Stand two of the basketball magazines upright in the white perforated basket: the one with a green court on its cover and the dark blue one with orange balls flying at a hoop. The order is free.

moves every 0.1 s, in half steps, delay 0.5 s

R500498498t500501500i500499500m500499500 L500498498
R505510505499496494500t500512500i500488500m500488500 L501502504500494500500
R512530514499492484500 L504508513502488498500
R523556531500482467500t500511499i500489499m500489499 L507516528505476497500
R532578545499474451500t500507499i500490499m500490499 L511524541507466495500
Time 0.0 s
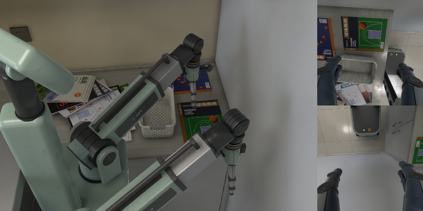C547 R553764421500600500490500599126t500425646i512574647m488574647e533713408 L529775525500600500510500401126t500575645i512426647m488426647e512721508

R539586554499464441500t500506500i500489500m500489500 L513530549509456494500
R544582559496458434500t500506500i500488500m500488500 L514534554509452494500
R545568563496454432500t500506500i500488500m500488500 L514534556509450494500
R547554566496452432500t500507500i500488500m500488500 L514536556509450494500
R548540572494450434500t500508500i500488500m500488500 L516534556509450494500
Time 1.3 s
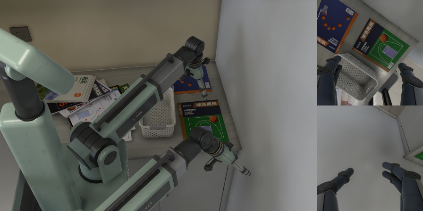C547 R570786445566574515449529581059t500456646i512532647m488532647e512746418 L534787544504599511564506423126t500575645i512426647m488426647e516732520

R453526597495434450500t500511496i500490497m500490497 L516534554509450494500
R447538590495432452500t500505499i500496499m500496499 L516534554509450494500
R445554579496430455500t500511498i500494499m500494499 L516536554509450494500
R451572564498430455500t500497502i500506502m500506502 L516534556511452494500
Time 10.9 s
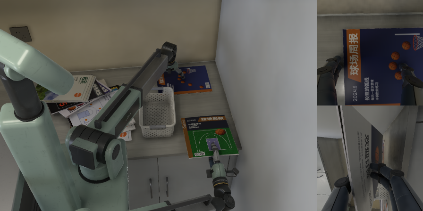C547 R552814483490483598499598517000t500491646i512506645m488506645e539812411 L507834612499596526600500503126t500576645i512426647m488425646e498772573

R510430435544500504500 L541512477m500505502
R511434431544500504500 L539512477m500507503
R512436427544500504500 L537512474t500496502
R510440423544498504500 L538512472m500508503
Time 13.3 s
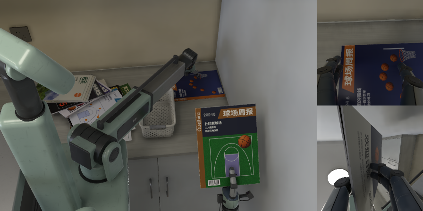C547 R558773428496408539491539591000t500491646i512506645m488506645e541816395 L527829611494586550600505504126t500574646i512426647m488427647e517773560

L511500541534500502500
L507498526522500502500
hold
hold
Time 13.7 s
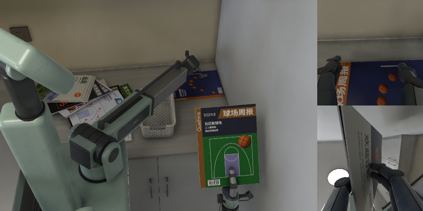C547 R558773428496408539491539591000t500491646i512506645m488506645e541816395 L529829622492571570600506505126t500575645i512426647m488426647e520780559

hold
hold
hold
L500514502506498501500
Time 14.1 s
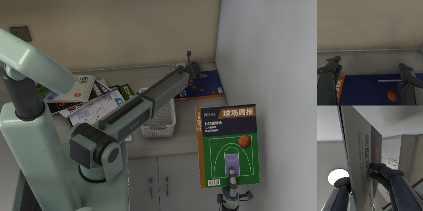C547 R558773428496408539491539591000t500491646i512506645m488506645e541816395 L530829627491560579600507506126t500575645i512426647m488426647e522786559

L499530504510498500500
L499536504
L500530500506498499500
L502516488502498500500
L505506472
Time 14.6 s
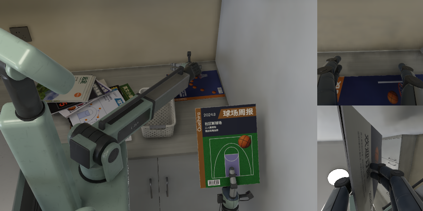C547 R558773428496408539491539591000t500491646i512506645m488506645e541816395 L530829628490559580600507507126t500575645i512426647m488426647e522787559

L508504455494500501500
L511502441490500500500
Rt500526483i500485493m500485493 L514502427484502501500
L513502417478502500500
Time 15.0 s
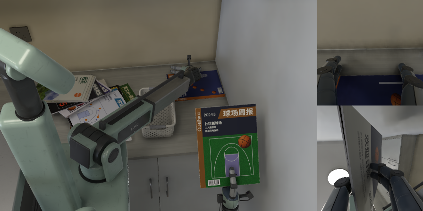C547 R558773427496408539491539591000t500491646i512506645m488506645e541816395 L530834628490556582599506508126t500575645i512426647m488426647e522793558

L514502405472502499500
L514502395467504500500
L515502385464504499500m500501500
L514502381462504499500
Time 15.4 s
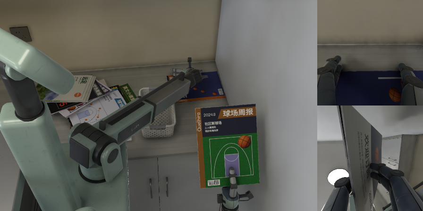C547 R558773427496408539491539592000t500491646i512506645m488506645e541816395 L531834621490559580599506508126t500575645i512426647m488426647e523791552

L513502374460504499500
L514502370460502499500
L515502366458502498500
L515502366458502498500t500498501
